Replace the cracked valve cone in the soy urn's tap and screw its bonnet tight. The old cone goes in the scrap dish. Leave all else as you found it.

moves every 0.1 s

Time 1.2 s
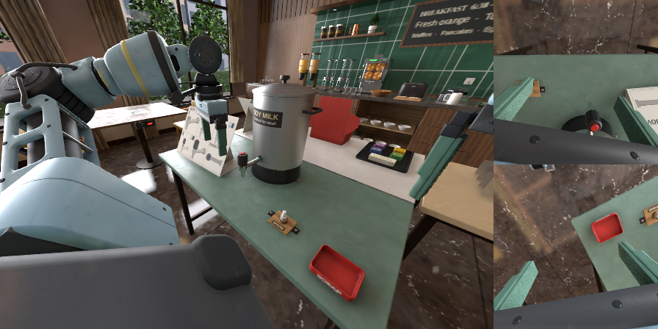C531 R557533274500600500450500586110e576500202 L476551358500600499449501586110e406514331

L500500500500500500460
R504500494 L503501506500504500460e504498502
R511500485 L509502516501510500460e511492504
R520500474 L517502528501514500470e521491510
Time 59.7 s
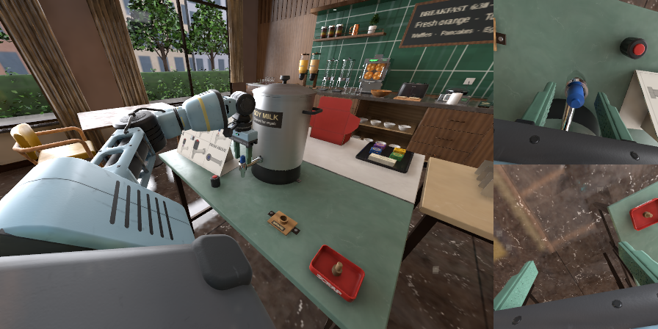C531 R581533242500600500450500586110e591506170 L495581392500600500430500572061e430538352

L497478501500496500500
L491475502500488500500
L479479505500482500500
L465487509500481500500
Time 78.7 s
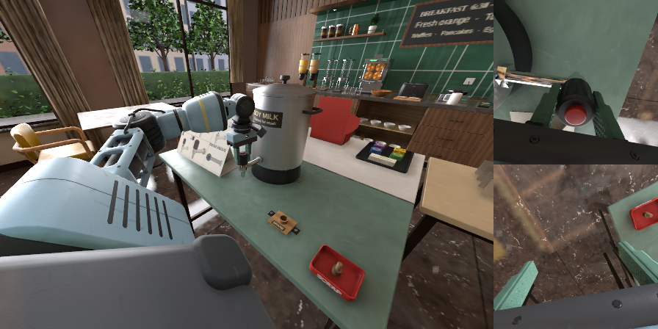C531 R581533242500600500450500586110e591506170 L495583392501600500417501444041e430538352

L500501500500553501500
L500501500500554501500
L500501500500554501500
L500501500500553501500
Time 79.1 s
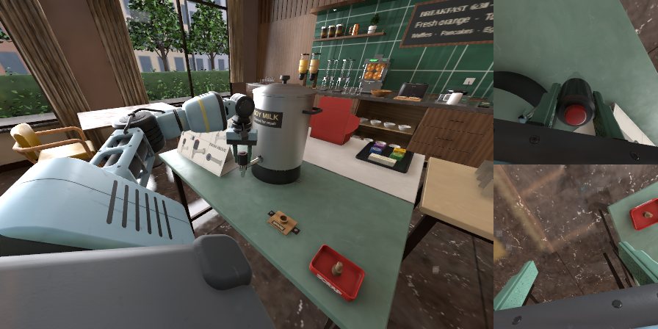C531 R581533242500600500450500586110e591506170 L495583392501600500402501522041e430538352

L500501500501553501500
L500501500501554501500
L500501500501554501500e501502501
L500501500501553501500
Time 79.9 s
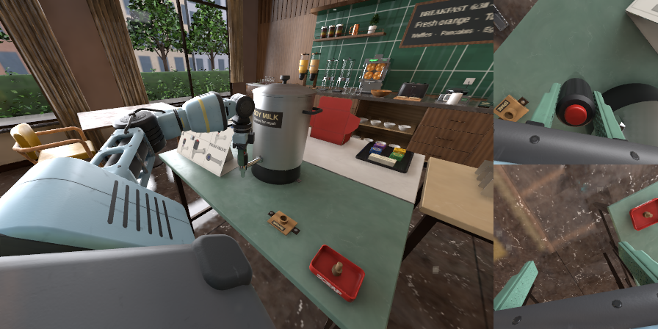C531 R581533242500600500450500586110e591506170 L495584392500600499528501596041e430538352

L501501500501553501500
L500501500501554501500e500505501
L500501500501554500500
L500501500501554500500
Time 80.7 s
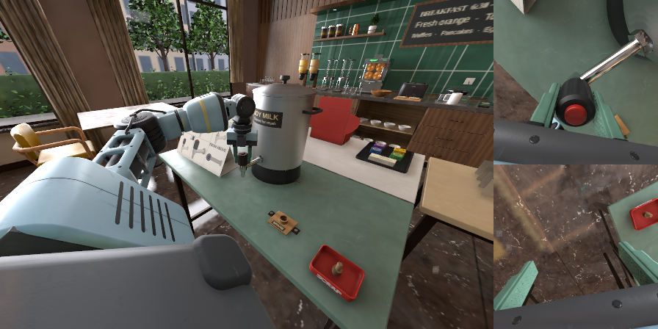C531 R581533242500600500450500586110e591506170 L495584392500600499599500489041e430539352

hold
hold
L500500500501499500512
L500500500501495500500
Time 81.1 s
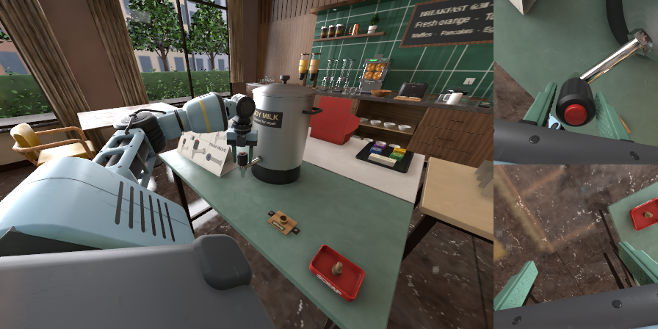C531 R581533242500600500450500586110e591506170 L495584392500600499599500489051e430539352

L500500500501477500500
L500500500501458499500
L501500500500448499500
L500500500500447500500
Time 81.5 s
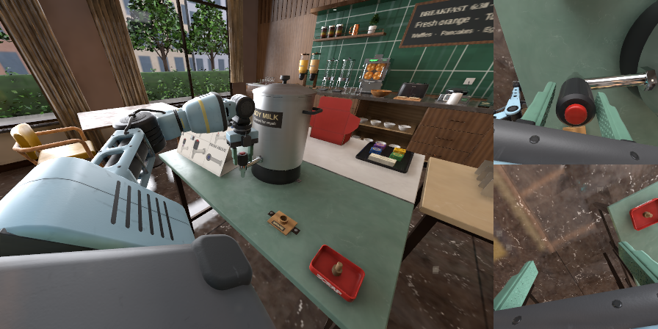C531 R581533242500600500450500586110e591506170 L495584392500600500586500551053e430538352

L500500500500447500500
L500500500500447500500
L500500500500447499500e500504501
L500500500500446499500
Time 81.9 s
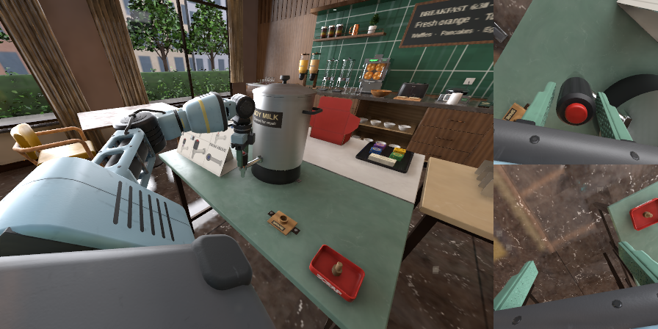C531 R581533242500600500450500586110e591506170 L495584392500600500522500598053e430538352

L499501500500447500500
L500500500500447500500
L501500500500447500500
L500500500500446500500
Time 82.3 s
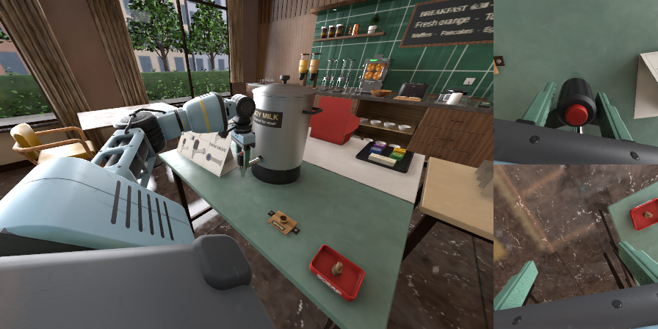C531 R581533242500600500450500586110e591506170 L495584392500600500444500583053e430538352

L500500500500447499500
L500500500500447499500
L500500500500447500500
L500500500500447500500
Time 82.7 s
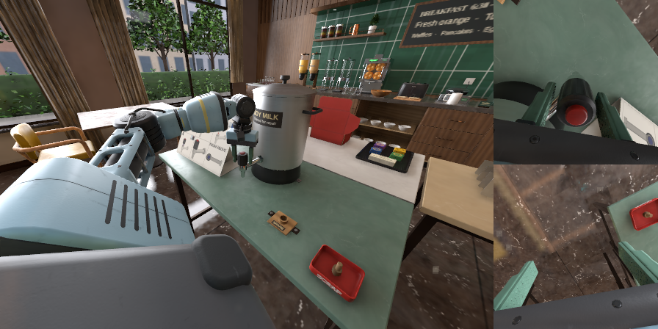C531 R581533242500600500450500586110e591506170 L495584392500600500401500516053e430538352

L500500500500447500500e499503500
L500499500500447499500
L499500500500447499500
L500500500501447500500
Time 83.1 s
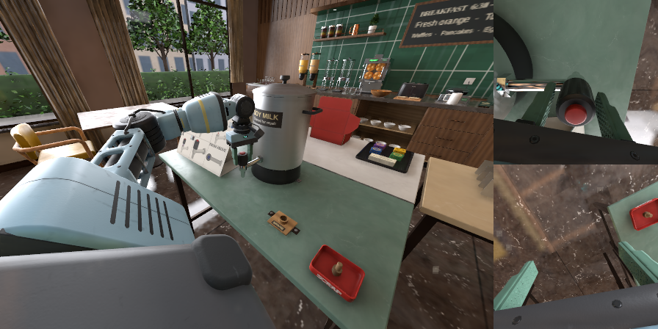C531 R581533242500600500450500586110e591506170 L495584392500600500414500448053e430538352

L500500500500447500500
L501500500500447499500
L500500500500447499500
L500500500500450500500
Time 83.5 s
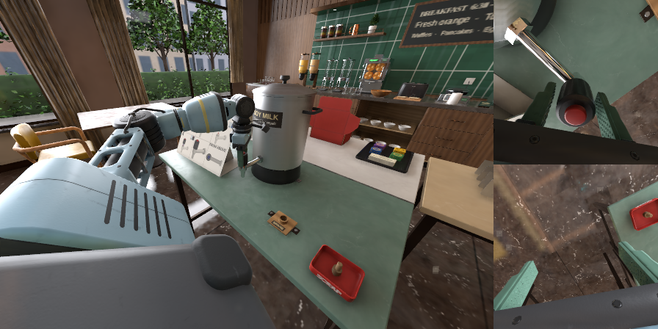C531 R581533242500600500450500586110e591506170 L495584392500600500488500401053e430538352

L500500500500469500500
L500500500500489500478
L500500500500498500500
L500500500500503500500
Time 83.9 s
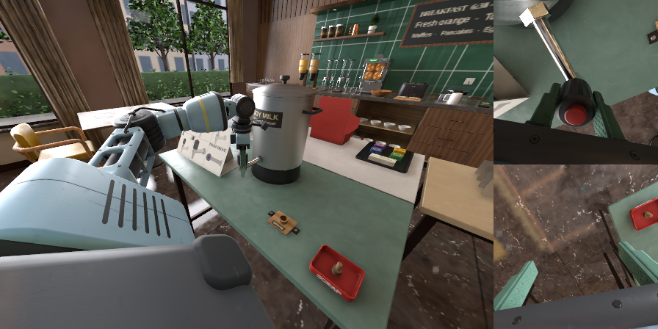C531 R581533242500600500450500586110e591506170 L495584392500600500507500400041e430537352

L500500500500523500500
L500500500500544500500e500504501
L500500500500553500500
L500500500500554501500
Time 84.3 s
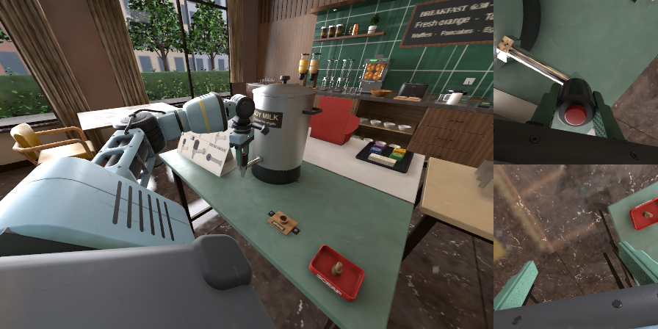C531 R581534242500600500450500586110e591506170 L495584392500600500445500416041e430539352

L500500500500555501500
L500500500500555501500
L500500500500555501500
L500500500500554501500
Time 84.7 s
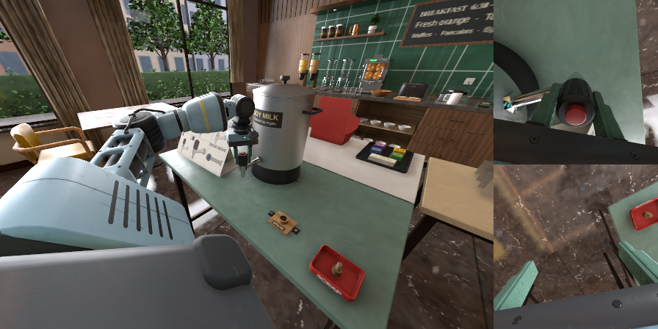C531 R581534242500600500450500586110e591506170 L495584392501600500403500474041e430538352

L500500500500555501500
L500500500501555501500
L500500500501555501500e501503501
L500500500501555501500
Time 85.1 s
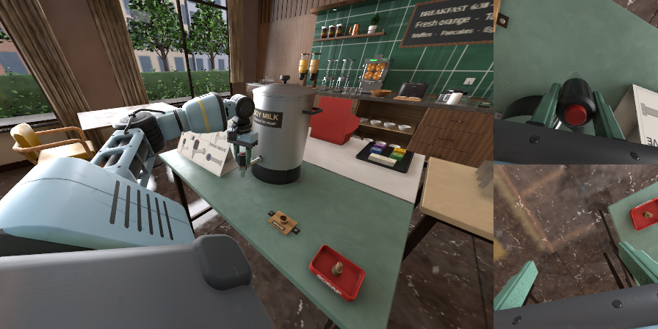C531 R581533242500600500450500586110e591506170 L495584392501600499416501555041e430538352

L500500500501554501500
L500500500501555501500
L500500500501555501500
L501500500501555501500
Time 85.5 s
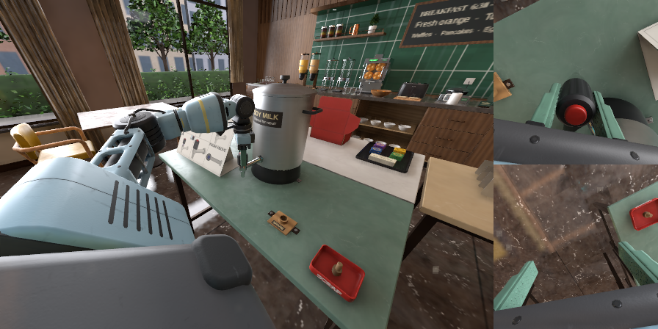C531 R581533242500600500450500586110e591506170 L495584392500600499494501600041e430538352

L501500500501555501500
L500500500501555501500
L500500500501554500500e500503501
L500500500501554500500
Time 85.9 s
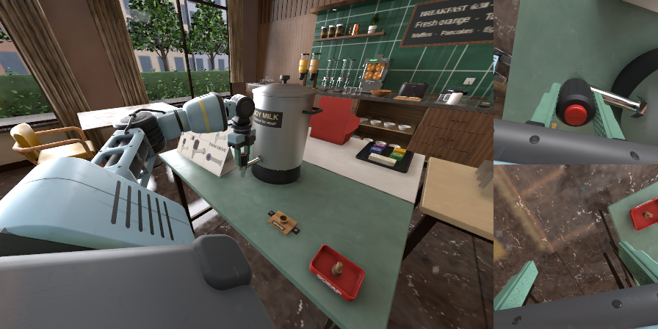C531 R581533242500600500450500586110e591506170 L495584392500600499570501571041e430538352

L501500500501550500500
L501500500501543500500
L501500500501534500500
L500500500501525500500
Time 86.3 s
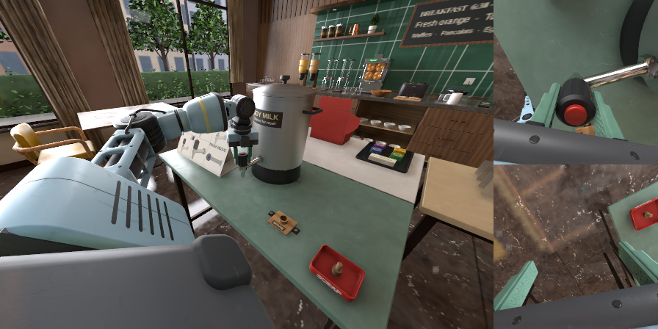C531 R581533242500600500450500586110e591506170 L495584392500600499597500525041e430538352

L500500500501519500500
L500500500501513500500
L500500500501507500500
L501500500501503500500
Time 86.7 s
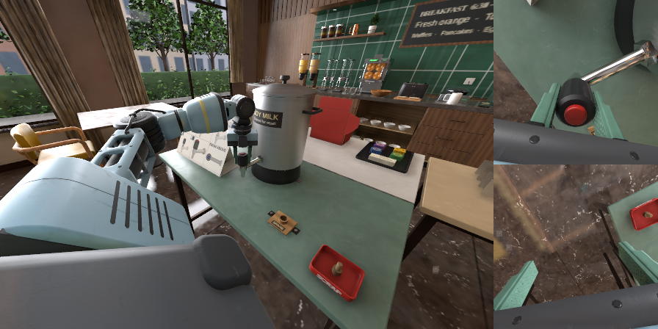C531 R581533242500600500450500586110e591506170 L495584392500600499600500505041e430538352

hold
hold
L500500500501506500500
L500500500501511500500
L500500500501511500500
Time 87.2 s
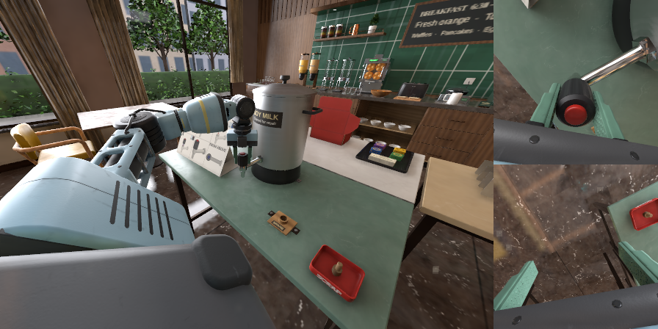C531 R581533242500600500450500586110e591506170 L495584392500600500600500499041e430538352

L500500500500511500500
hold
hold
L500500500500502500525
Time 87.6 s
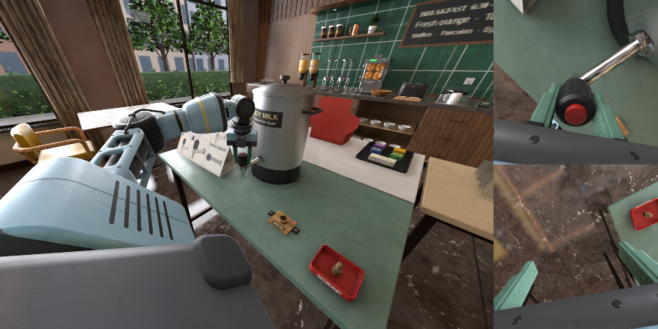C531 R581533242500600500450500586110e591506170 L495584392500600500600500491041e430538352

hold
hold
hold
L500499500
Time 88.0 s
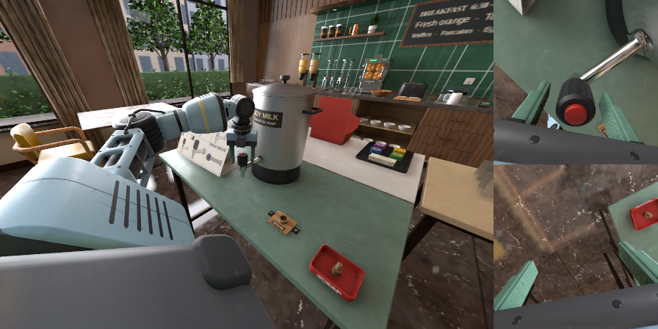C531 R581533242500600500450500586110e591506170 L495584392500600500599500490066e430538352

L500490500500494500500
L500479500500487500500
L500466499500485500500
L498458498500485500500e505491500
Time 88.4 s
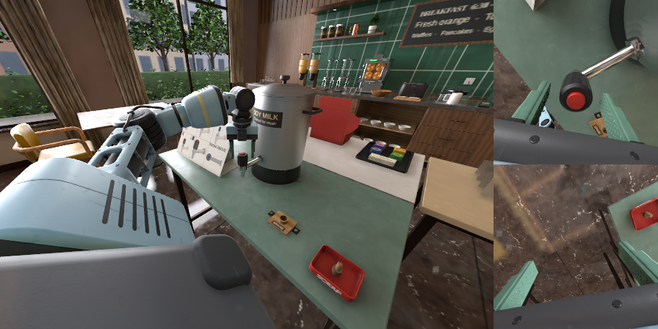C531 R581533242500600500450500586110e591506170 L495576392500600500600500505066e431536352

L492461492500485500500
L485470485499485501500
L480479481500484500500
L480487481500484500500
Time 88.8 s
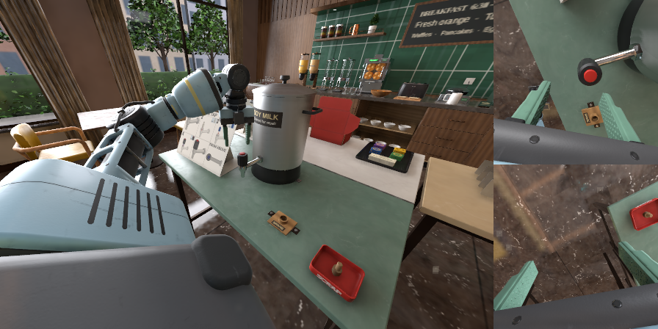C531 R581533242500600500450500586110e591506170 L489561387500600501596500528066e427536351

L484493486499485500500
L490497490499486500500
L495499495
L499500498500498500500
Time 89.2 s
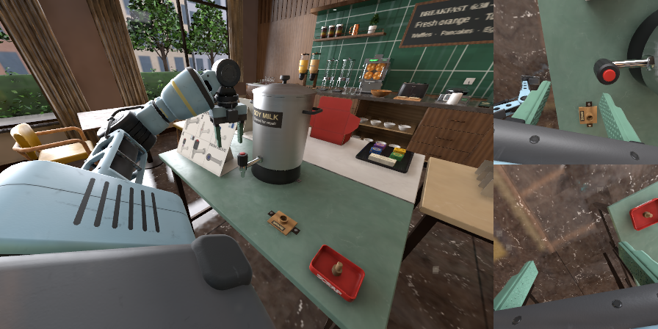C531 R581533242500600500450500586110e591506170 L484559382500600500589500545066e423539349

hold
hold
hold
hold
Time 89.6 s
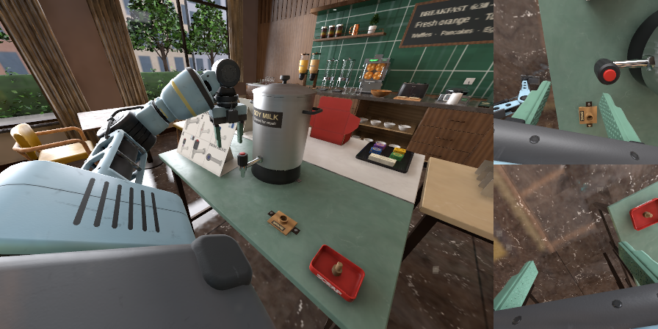C531 R581533242500600500450500586110e591506170 L484559382500600500589500546066e423539349

hold
hold
hold
hold
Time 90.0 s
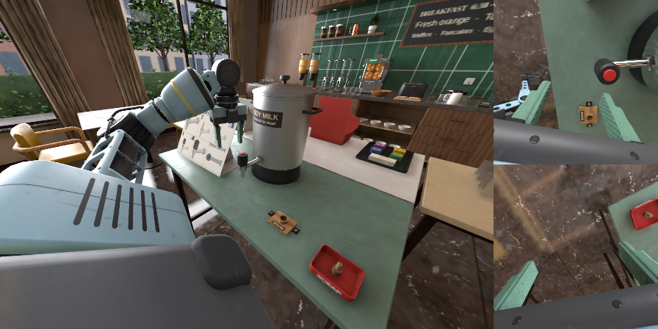C531 R581533242500600500450500586110e591506170 L484559382500600500589500546066e423539349

done
